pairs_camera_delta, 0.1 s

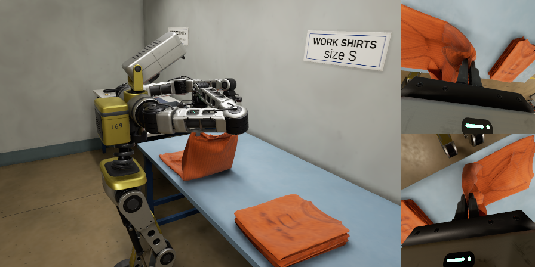R -15 -2 1334, -8 89 45, -34 -45 83, 5. L 154 -28 1426, 10 99 14, 59 5 -80, 4. Base. Camera 724, 2 -94 -34

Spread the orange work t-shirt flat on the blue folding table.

R: position x=-2 y=-3 z=+9 rotation rx=+0.0 ry=-1.4 rz=-0.5 grip=-4 | L: position x=-4 y=-5 z=+15 rotation rx=+0.0 ry=-1.4 rz=-0.5 grip=-4 | base forward=+0 left=+0 turn_left=-1.7
